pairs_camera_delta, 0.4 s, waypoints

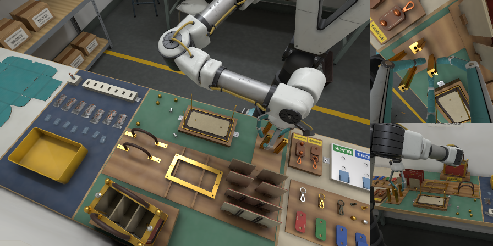R 303 62 739, 4 51 86, -99 15 -5, 29, tips 0 -21 200, 18 11 200, -18 10 199. Base. Camera 740, -4 -52 -86

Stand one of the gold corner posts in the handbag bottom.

position x=+0 y=+0 z=+0 rotation rx=-0.1 ry=+0.0 rz=+0.0 grip=-11 thumb thumb_x=+0 thumb_y=+6 thumb_z=-1 index index_x=-7 index_y=-4 index_z=-2 middle middle_x=+6 middle_y=-3 middle_z=-1 | base forward=+0 left=+0 turn_left=+0.0
